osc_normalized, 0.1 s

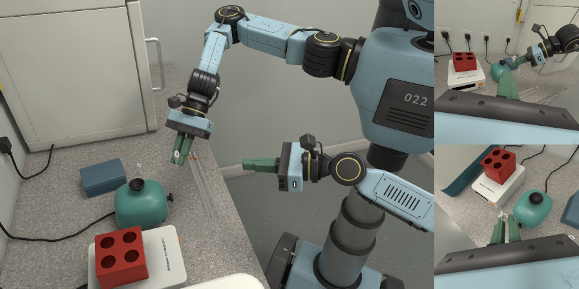R 377 -479 181, 71 4 -71, 6 -100 0, 9. L 373 -286 249, 24 -95 -18, -97 -24 -1, 0. Camera 891 -82 770, -67 -37 -64, -48 88 0

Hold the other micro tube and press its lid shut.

[0.002, 0.121, 0.016, -0.003, 0.000, 0.124, 0.92, 0.003, -0.020, -0.010, 0.000, 0.000, 0.000, 1.00]
